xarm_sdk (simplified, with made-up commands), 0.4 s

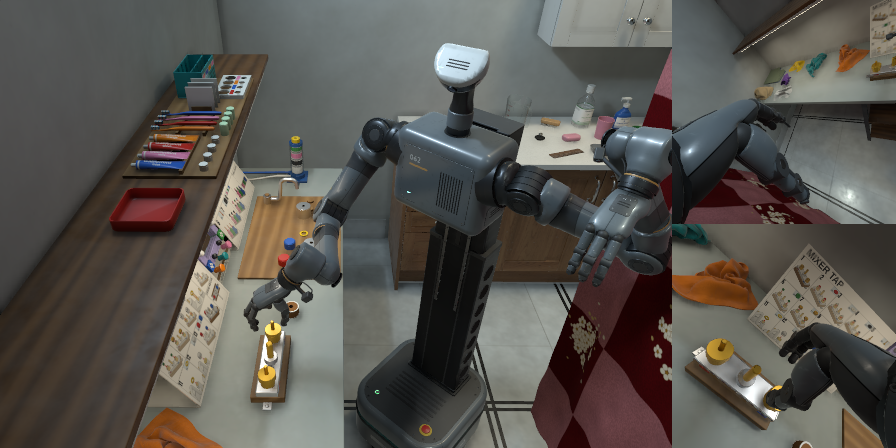R 595 -160 161, 1 0 -100, 77 -64 0, 57, tips 17 10 124, 27 83 125, 6 83 124, -13 40 67. L 266 441 545, 0 0 -100, -100 0 0, 96, tips 17 13 122, 29 -106 123, 6 -107 125, -18 -107 121. Base. Camera 1124 593 1158, -58 -56 -60, -69 72 0
right.set_servo_cartesian([594.7, -160.1, 160.7, 179.8, -0.4, 50.6])
right.set_gripper_position(500)
right.move_thumb(16.9, 10.2, 123.7)
right.move_index(26.9, 83.4, 124.6)
right.move_middle(5.6, 83.1, 124.3)
right.move_ring(-13.1, 40.0, 66.6)
left.set_servo_cartesian([266.2, 441.3, 544.5, 180.0, -0.2, -90.0])
left.set_gripper_position(850)
left.move_thumb(16.9, 12.7, 121.9)
left.move_index(29.1, -106.0, 123.5)
left.move_middle(5.6, -106.9, 124.6)
left.move_ring(-18.0, -107.0, 121.0)
base.move(0.0, 0.0, 0.0)

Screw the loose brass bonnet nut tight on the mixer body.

right.set_servo_cartesian([617.3, -137.8, 169.6, 180.0, -0.7, 67.7])
right.set_gripper_position(501)
right.move_thumb(16.8, 9.6, 123.7)
right.move_index(26.9, 84.0, 124.7)
right.move_middle(5.6, 83.0, 124.2)
right.move_ring(-13.2, 39.9, 66.7)
left.set_servo_cartesian([266.2, 441.2, 544.6, 180.0, -0.2, -90.0])
